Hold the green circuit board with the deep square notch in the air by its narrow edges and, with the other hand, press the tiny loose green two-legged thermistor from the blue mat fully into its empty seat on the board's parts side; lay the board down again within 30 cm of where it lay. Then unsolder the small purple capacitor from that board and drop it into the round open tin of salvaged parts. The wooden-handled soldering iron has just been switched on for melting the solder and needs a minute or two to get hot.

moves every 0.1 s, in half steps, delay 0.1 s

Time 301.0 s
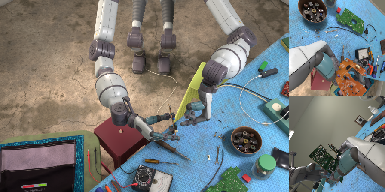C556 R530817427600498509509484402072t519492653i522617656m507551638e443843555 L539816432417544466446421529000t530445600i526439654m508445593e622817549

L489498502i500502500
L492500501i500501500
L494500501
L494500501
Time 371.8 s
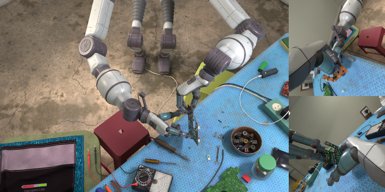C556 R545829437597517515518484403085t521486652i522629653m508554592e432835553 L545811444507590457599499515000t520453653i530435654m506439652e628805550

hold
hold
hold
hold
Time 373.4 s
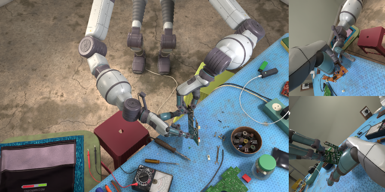C556 R545829437597517515518484403085t521486652i522629653m508554592e432835553 L545811444507590457599499515000t520453653i529435654m506439652e628805550

hold
hold
hold
hold
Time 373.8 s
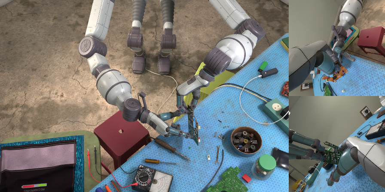C556 R545829437597517515518484403085t521486652i522629653m508554592e432835553 L545811444507590457599499515000t520453653i529435654m506439652e628805550

hold
hold
hold
hold
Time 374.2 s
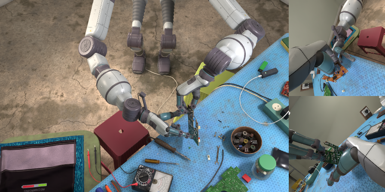C556 R545829437597517515518484403085t521486652i522629653m508554592e432835553 L545811444507590457599499515000t520453653i529435654m506439652e628805550

Lt502473489
hold
hold
hold
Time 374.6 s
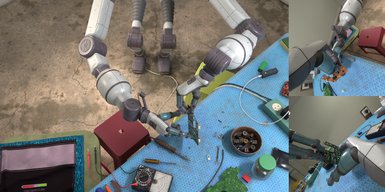C556 R545829437597517515518484403085t521486652i522629653m508554592e432835553 L545811444507590457599499515000t520453653i529435655m506439652e628805550

hold
hold
hold
hold
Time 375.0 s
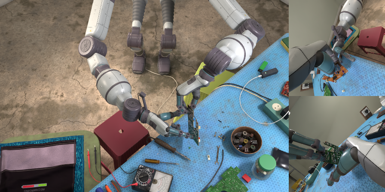C556 R545829437597517515518484403085t521486652i522629653m508554592e432835553 L545811444507590457599499515000t520453653i529435655m506439652e628805550

hold
hold
hold
hold
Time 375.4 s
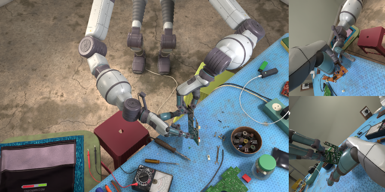C556 R545829437597517515518484403085t521486652i522629653m508554592e432835553 L545811444507590457599499515000t520453653i529435655m506439652e628805550

hold
hold
hold
R500498500498500500500 L500498502502500498500
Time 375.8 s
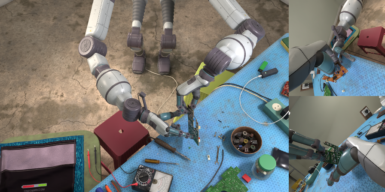C556 R545829437597517515518484403085t521486652i522629653m508554592e432835553 L545811444507590457599499515000t520453653i529435655m506439652e628805550

R500494502496500501500 L501494504507500497500
R500490502494500501500 L499492506509502497500
R500488502492500501500 L499492506509502497500
R500490502492500501500 L499492506511502496500
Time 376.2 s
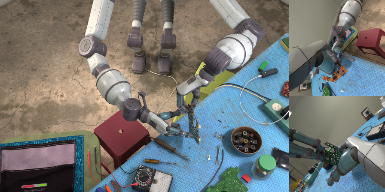C556 R545827438597518515518479404085t521486652i522629653m508554592e432836553 L545809446508592462599496513000t520453653i529435655m506439652e626803548

R500490502494500501500 L501490506511502496500
R500488502492500501500 L499488506511502496500t503473489
R499488504492498501500 L501490506513502496500
R502490502492498501500 L499490506513502496500
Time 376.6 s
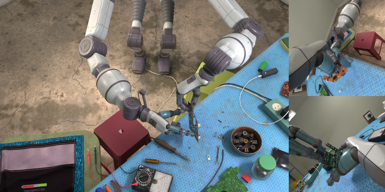C556 R545825438597519514518475405085t521486652i522629653m508554592e432837554 L545808447510595469599493512000t520453653i529435655m506439652e623800546

R502490500492500501500 L499490504513502496500
R506492503491500503500 L499490506511502496500
R506492503491500503500 L499490506511500496500
R506492503492500501500 L499490506511500496500
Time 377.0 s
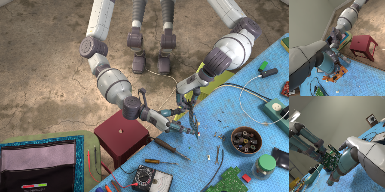C556 R546824438597521513519469407085t521486652i522629653m508554592e433837554 L545806449512597478599490509000t520453653i529435655m506439652e619796543

R504494501494500501500 L499492504511502496500
R502496500494500501500 L502494502509502497500
R502496500 L500494502507502497500
R502500502498500500500 L500496502504500499500
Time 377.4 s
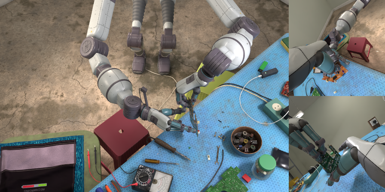C556 R546822438597522512519465409085t521486652i522629653m508554592e434838554 L546805450514598484599487507000t520453653i529435655m506439652e616794541

R500500500498500500500
R500502500
hold
hold
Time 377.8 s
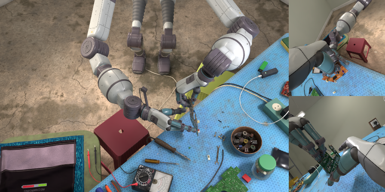C556 R547822438597522512519464409085t521486652i522629653m508554592e434838554 L545804450514598486599486507000t520453653i529435655m506439652e616793541

hold
hold
hold
hold
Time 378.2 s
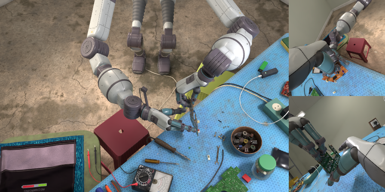C556 R547822438597522512519464409085t521486652i522629653m508554592e434838554 L545804450515598486599486507000t520453653i529435655m506439652e616793541

hold
hold
hold
hold
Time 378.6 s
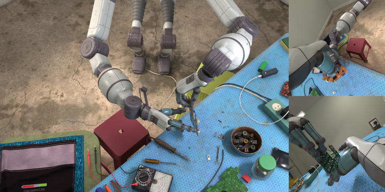C556 R547822438597522512519464409085t521486652i522629653m508554592e434838554 L545804450515598486599486507000t520453653i529435655m506439652e616793541

hold
hold
hold
hold
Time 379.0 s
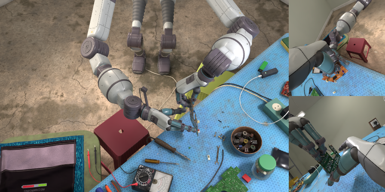C556 R547822438597522512519464409085t521486652i522629653m508554592e434838554 L545804450515598486599486507000t520453653i529435655m506439652e616793541

hold
hold
hold
hold
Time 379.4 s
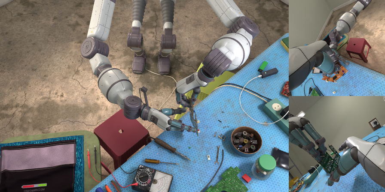C556 R547822438597522512519464409085t521486652i522629653m508554592e434838554 L545804450515598486599486507000t520453653i529435655m506439652e616793541

hold
hold
hold
hold
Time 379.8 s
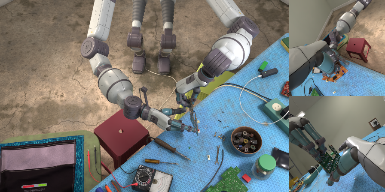C556 R547822438597522512519464409085t521486652i522629653m508554592e434838554 L545804450515598486599486507000t520453653i529435655m506439652e616793541

hold
hold
hold
hold
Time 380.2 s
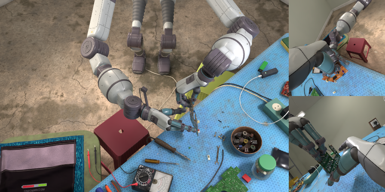C556 R547822438597522512519464409085t521486652i522629653m508554592e434838554 L545804450515598486599486507000t520453653i529435655m506439652e616793541

hold
hold
hold
hold
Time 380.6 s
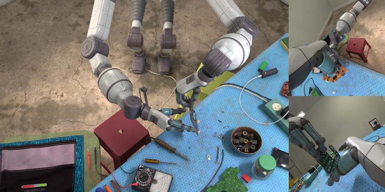C556 R547822438597522512519464409085t521486652i522629653m508554592e434838554 L545804450515598486599486507000t520453653i529435655m506439652e616793541

hold
hold
hold
hold
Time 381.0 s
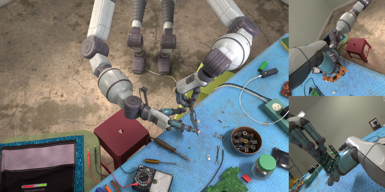C556 R547822438597522512519464409085t521486652i522629653m508554592e434838554 L545804450515598486599486507000t520453653i529435655m506439652e616793541

Lt504473489
hold
R507498497500496502500
R515498495498494502500e519484487
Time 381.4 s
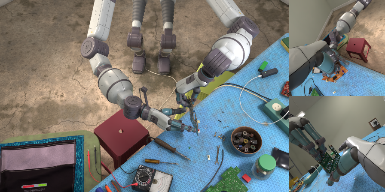C556 R547822438597523512520464409085t521486652i522629653m508554592e435837553 L545804450515598486599486507000t521454653i529435655m506439651e616793541

R521500496498496502500
R520504500
R518504501
R516504501 L500500500
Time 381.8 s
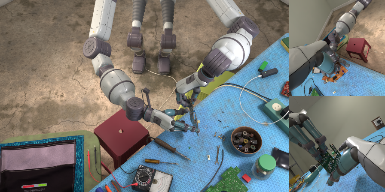C556 R551823438596524514523463410085t521486652i522629653m508554592e439836552 L545804450515598486599486507000t521454653i529435655m506440651e616793541

R512502502
R510502502
R506502501
R506502501
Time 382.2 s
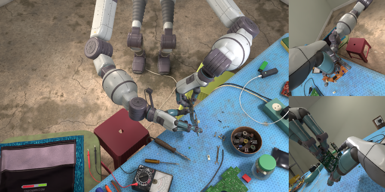C556 R553823438596524514522463410085t521486652i522629653m508554592e440836552 L545804450515598486599486507000t521454653i529435655m506440651e616793541

hold
hold
hold
hold
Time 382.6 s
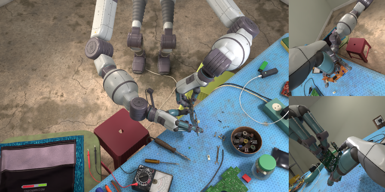C556 R554823438596524514522463410085t521486652i522629653m508554592e440836552 L545804450515598486599486507000t521454653i529435655m506440651e616793541

hold
hold
hold
hold
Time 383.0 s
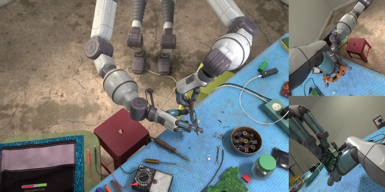C556 R554823438596524514522463410085t521486652i522629653m508554592e440836552 L545804450515598486599486507000t521454653i529435655m506440651e616793541

hold
hold
hold
hold
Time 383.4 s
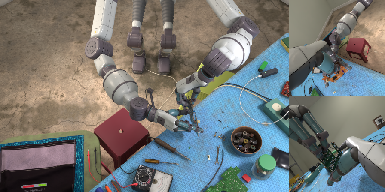C556 R554823438596524514522463410085t521486652i522629653m508554592e440836552 L545804450515598486599486507000t521454653i529435655m506440651e616793541

hold
hold
R500498500
R500496500
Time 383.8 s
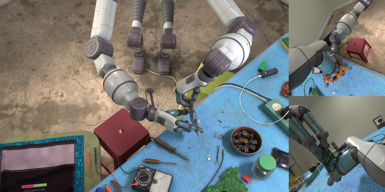C556 R554823438596524514522463410085t521486652i522629653m508554592e440836552 L545804450515598486599486507000t521454653i529435655m506440651e616793541

hold
hold
hold
Rt500502501i500497501
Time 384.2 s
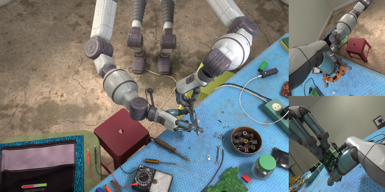C556 R554823438596524514522463410085t521486652i522629653m508554592e440836552 L545804450515598486599486507000t521454653i529435655m506440651e616793541

Rt500505501i500490502
Rt500506501i500489502
Ri500497501
R500498502t500508502i500494502
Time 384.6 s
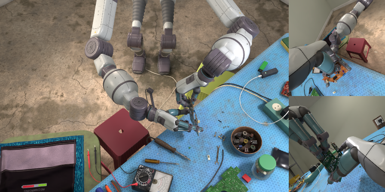C556 R554823438596524514522463410077t522491653i522622654m508554592e440836552 L545804450514598486599486507000t521454653i529435655m506440651e616793541

Rt500520504i501480503m500500497
Rt501532503i502466502m500500496
R500500500t501534503i502464502m500500496
Rm500500496
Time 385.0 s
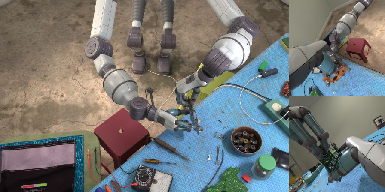C556 R554823438596524514522463410072t522494654i521619655m508554589e440836552 L545804450515598486599486507000t521453653i529435655m506440651e616793541

Rm500500496
Rm500500496
Rt500534502m500500496
hold
